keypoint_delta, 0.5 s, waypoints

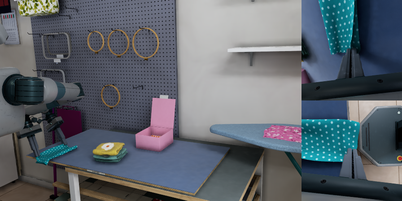R -689 620 1635, 28 95 -16, -64 6 -76, 2. L -577 619 1810, 47 84 -27, -72 54 43, 2. Base. Camera 657, -1 20 98, 100 4 0

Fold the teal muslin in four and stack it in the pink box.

R503499499511498512489500486 L497496502489509507515489491 B500500500
